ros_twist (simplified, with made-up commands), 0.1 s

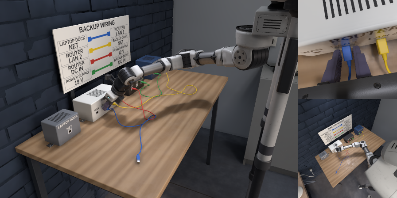R 853 150 49, 57 1 -82, 1 -100 -1, 22. Base. Camera 175 995 597, 42 -80 -43, -89 -46 -1

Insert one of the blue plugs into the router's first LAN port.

twist: {linear: {x: 0.000, y: 0.000, z: 0.000}, angular: {x: 0.00, y: 0.00, z: 0.00}}
gripper: {position: 0.026}
cmd_vel: {linear: {x: -0.003, y: -0.001}, angular: {z: 0.00}}
